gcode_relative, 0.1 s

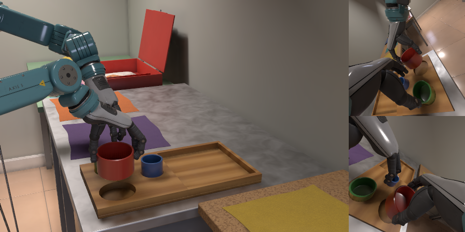R 512 -243 123, -2 11 -99, 98 20 0, 77, tips 14 -1 125, 21 91 126, 5 91 125. L 481 -131 134, 1 1 -100, -62 78 0, 78, tips 15 0 124, 21 -93 125, 4 -93 125. Base. Camera 576 -1049 498, 8 94 -34, 100 -9 0

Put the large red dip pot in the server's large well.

T1 G91 G1 X-0.2 Y1.5 Z-7.8 A0.0 B0.0 C0.0 S62.2
T2 G91 G1 X0.0 Y0.0 Z0.0 A0.0 B0.0 C0.0 S78.6
